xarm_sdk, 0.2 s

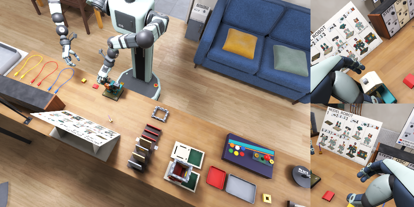R 450 -218 203, -1 58 -82, 100 0 -1, 36, tips 13 15 105, 19 64 105, 5 63 106, -8 34 55. L 465 -18 169, 1 -23 -97, -100 0 -2, 64, tips 12 -1 104, 20 -77 106, 6 -78 105, -8 -34 55. Base. Camera 964 521 1154, -43 -13 -89, -40 91 6
right.set_servo_cartesian([450.3, -218.2, 203.2, -179.2, -35.3, 89.6])
right.set_gripper_position(381)
right.move_thumb(12.6, 14.7, 104.5)
right.move_index(19.4, 63.7, 105.3)
right.move_middle(5.4, 63.3, 105.6)
right.move_ring(-8.2, 33.6, 55.3)
left.set_servo_cartesian([464.7, -17.6, 168.7, -179.1, -13.6, -90.2])
left.set_gripper_position(674)
left.move_thumb(12.2, -1.0, 104.4)
left.move_index(19.6, -77.4, 105.6)
left.move_middle(5.6, -77.6, 105.0)
left.move_ring(-8.2, -34.0, 55.3)
base.move(0.0, 0.0, 0.0)

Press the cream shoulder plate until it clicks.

right.set_servo_cartesian([450.3, -218.2, 203.2, -179.2, -35.2, 89.6])
right.set_gripper_position(382)
right.move_thumb(12.5, 14.9, 104.5)
right.move_index(19.5, 64.3, 105.3)
right.move_middle(5.5, 63.2, 105.7)
right.move_ring(-8.2, 33.6, 55.4)
left.set_servo_cartesian([464.5, -16.9, 182.3, -179.1, -13.6, -90.2])
left.set_gripper_position(670)
left.move_thumb(12.3, -1.7, 104.4)
left.move_index(19.5, -77.2, 105.5)
left.move_middle(5.5, -77.8, 105.0)
left.move_ring(-8.2, -34.0, 55.4)
base.move(0.2, -0.1, 0.0)
